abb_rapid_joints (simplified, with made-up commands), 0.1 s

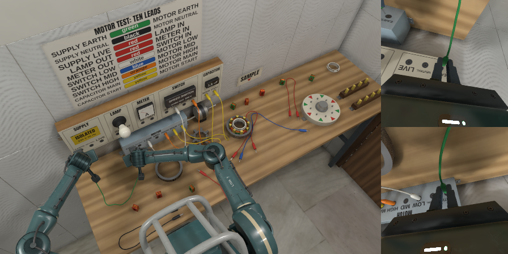R joints 90 10 -102 71 60 -64 72, 641 -16 67, 58 0 -82, 0 100 0, 12. L joints 112 31 -113 81 81 -59 55, 656 182 193, 59 1 -81, -1 100 1, 12. Torso joints 366. Base. Camera -76 72 1288, 50 -27 -83, -48 -88 -1
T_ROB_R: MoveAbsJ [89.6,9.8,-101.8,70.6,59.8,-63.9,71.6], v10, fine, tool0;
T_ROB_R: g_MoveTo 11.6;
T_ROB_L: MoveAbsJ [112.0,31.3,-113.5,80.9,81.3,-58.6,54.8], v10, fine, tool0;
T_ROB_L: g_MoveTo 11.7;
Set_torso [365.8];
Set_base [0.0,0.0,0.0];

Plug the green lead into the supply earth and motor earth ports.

T_ROB_R: MoveAbsJ [89.1,9.3,-101.8,69.2,59.7,-63.3,71.0], v60, fine, tool0;
T_ROB_R: g_MoveTo 0.0;
T_ROB_L: MoveAbsJ [111.4,30.3,-112.9,78.7,82.6,-59.0,53.3], v100, fine, tool0;
T_ROB_L: g_MoveTo 0.0;
Set_base [0.0,-0.1,0.0];
